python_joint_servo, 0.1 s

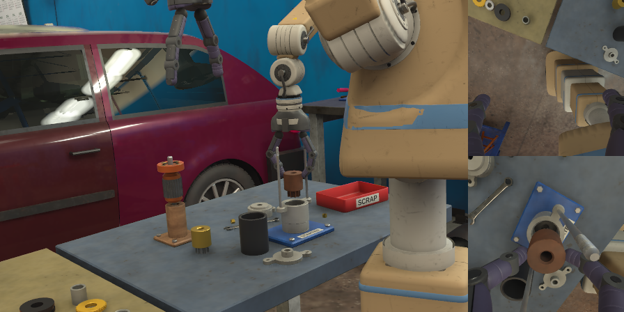R joints 109 28 -119 123 -64 3 -1, 319 -216 156, 0 0 -100, -100 -3 0, 39, tips 0 -28 146, 0 28 146. L joints 159 28 -122 115 -71 54 -102, 301 240 426, 0 0 -100, 0 -100 0, 126, tips 0 75 146, 0 -74 147. Torso joints 561. Base. Camera -155 1044 470, 44 -88 -19, -90 -43 -7
right.servo_j([1.906, 0.489, -2.082, 2.139, -1.123, 0.054, -0.013])
right.gripper.move(0.039)
right.move_thumb(0.000, -0.028, 0.146)
right.move_index(0.000, 0.028, 0.146)
left.servo_j([2.773, 0.495, -2.136, 2.008, -1.242, 0.951, -1.774])
left.gripper.move(0.126)
left.move_thumb(0.000, 0.075, 0.146)
left.move_index(0.000, -0.074, 0.147)
torso.move(0.561)
base.move(0.000, 0.000, 0.000)

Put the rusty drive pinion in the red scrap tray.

right.servo_j([1.974, 0.501, -2.049, 2.164, -1.152, 0.131, 0.007])
right.gripper.move(0.024)
right.move_thumb(0.000, -0.012, 0.141)
right.move_index(0.000, 0.005, 0.139)
left.servo_j([2.775, 0.494, -2.137, 2.005, -1.244, 0.953, -1.776])
torso.move(0.560)
